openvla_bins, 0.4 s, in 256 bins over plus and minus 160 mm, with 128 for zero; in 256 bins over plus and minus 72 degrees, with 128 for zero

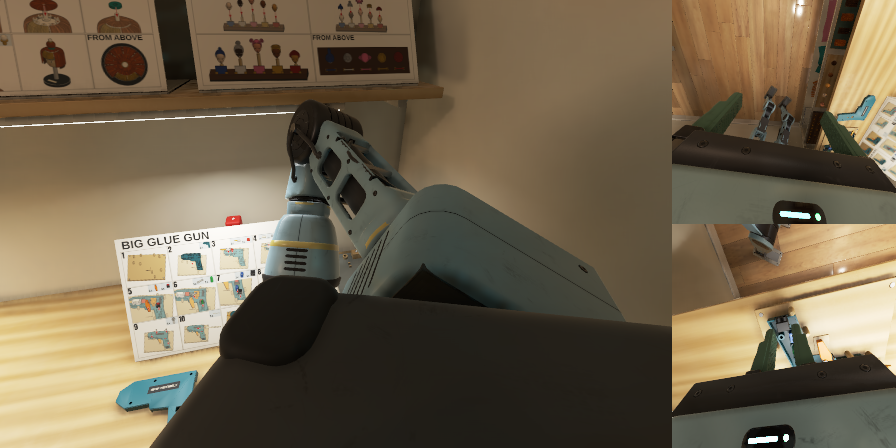R -55 355 535, 2 88 47, -97 12 -19, 22. L -475 296 -27, 0 83 56, -8 -56 83, 110. Base. Head -70 34. Camera 660, 0 -83 -55

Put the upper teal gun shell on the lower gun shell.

87 100 127 124 127 126 170 128 128 128 128 128 128 255 128 128 128 128 128
